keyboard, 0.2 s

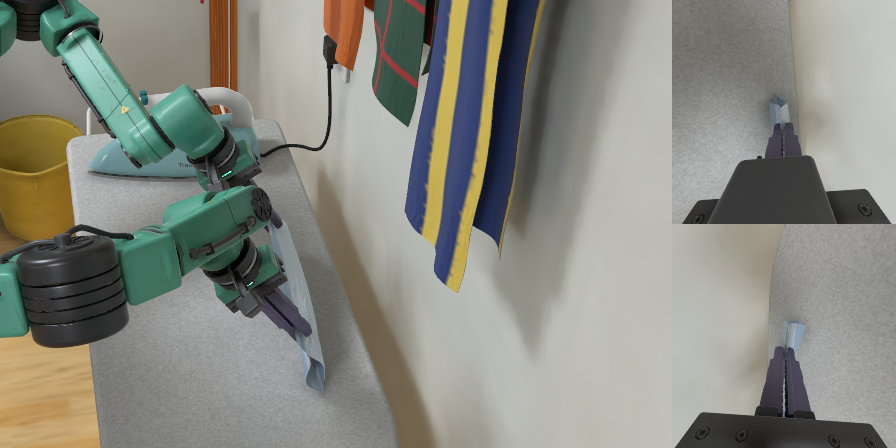R 8 982 1009, 54 83 13, -81 56 -18, 2. L -39 983 1232, 52 85 12, 83 -53 18, 2. Camera 1954, 4 62 78, 100 -6 0

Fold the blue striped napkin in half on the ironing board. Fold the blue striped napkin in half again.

R> a25 f23 s4 i1 l3 x1 L> a24 f22 s7 l3 x2
